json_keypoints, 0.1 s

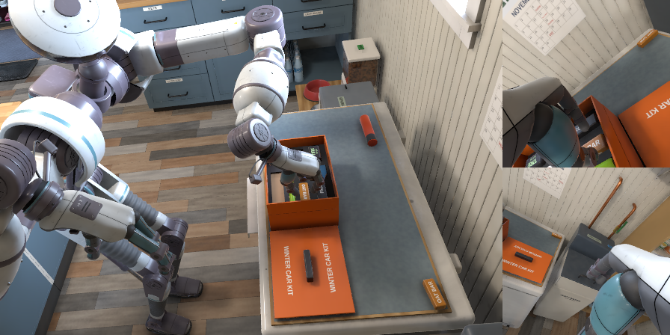R 426 -503 418, 0 -1 -100, 100 0 0, 119, tips 21 -14 152, 30 130 154, 6 130 155. L 685 -74 145, 2 15 -99, -97 -23 -5, 16, tips 21 -33 153, 23 -84 155, 9 -54 86. Base. Camera 801 -865 1018, -22 69 -69, 97 19 -13
{"right": {"points": [425.8, -502.4, 538.1, 356.7, -503.3, 417.9, 495.7, -503.2, 418.4], "thumb": [21.3, -13.6, 151.9], "index": [29.9, 129.6, 153.6], "middle": [5.7, 130.3, 154.5]}, "left": {"points": [682.8, -92.1, 263.2, 667.5, -78.7, 143.7, 702.1, -70.3, 145.5], "thumb": [21.0, -32.7, 152.8], "index": [23.1, -83.6, 154.6], "middle": [8.8, -53.9, 86.0]}, "base": [0.0, 0.0, 0.000]}

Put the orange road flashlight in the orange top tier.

{"right": {"points": [425.8, -502.2, 537.6, 356.7, -503.1, 417.4, 495.7, -503.0, 417.8], "thumb": [21.2, -13.5, 151.9], "index": [30.0, 129.5, 153.6]}, "left": {"points": [683.0, -92.3, 271.2, 667.1, -78.7, 151.7, 702.4, -70.2, 153.5], "thumb": [21.1, -32.2, 152.8], "index": [22.1, -84.6, 154.6], "middle": [8.8, -53.9, 92.0]}}
